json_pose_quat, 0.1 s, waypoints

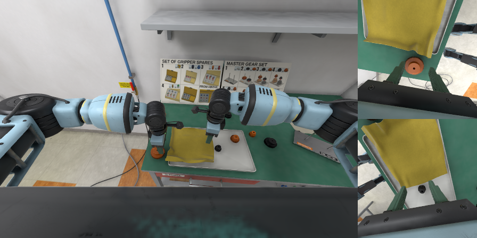R 436 -142 942, 0 0 -100, 97 -24 0, 57. L 400 78 914, -1 -1 -100, -100 8 1, 61. Base. Head 0 49. Camera 119 0 1419, 66 0 -75, 0 -100 0
{"right": {"position": [0.436, -0.142, 0.942], "rotation": [0.001, 0.787, 0.617, -0.002], "gripper": 0.057}, "left": {"position": [0.400, 0.078, 0.914], "rotation": [0.008, 0.678, -0.735, 0.000], "gripper": 0.061}, "base": [0.000, 0.000, 0.000], "head": [0.001, 0.849]}

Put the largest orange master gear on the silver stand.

{"right": {"position": [0.440, -0.142, 0.946], "rotation": [0.001, 0.788, 0.616, -0.001]}, "left": {"position": [0.402, 0.080, 0.916], "rotation": [0.001, 0.679, -0.734, -0.002]}, "head": [0.000, 0.848]}
